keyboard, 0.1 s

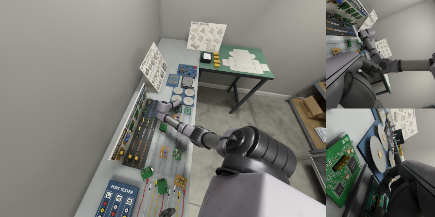R 136 794 508, 56 82 -11, 36 -12 93, 10, tips 15 27 108, 22 62 109, 5 44 71, -11 40 62, -27 38 56. L 51 570 -166, 92 -22 32, 28 -19 -94, 96, tips 15 12 123, 26 -105 124, 5 -106 125, -16 -106 122, -40 -102 103. Base. Head -57 57. Camera 805, 0 84 54, 100 0 0

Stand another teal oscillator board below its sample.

R> x10 middle 0 0 -1 ring 0 0 -2 little 0 0 -2
